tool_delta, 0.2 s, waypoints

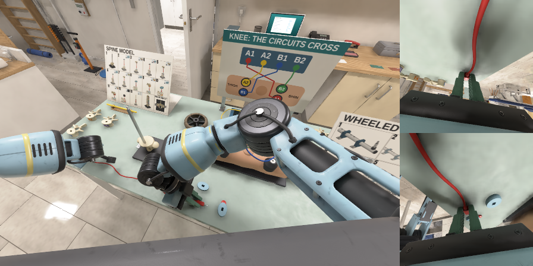R -10 541 142, 58 79 -20, 34 -2 94, 12. L -496 541 320, -66 71 25, -35 2 -94, 12. Base. Head -5 50. Camera 557, 0 77 64, 100 0 0

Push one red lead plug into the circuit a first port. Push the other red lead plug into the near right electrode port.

R500500500500500500488 L500500500500500500488 B500500500
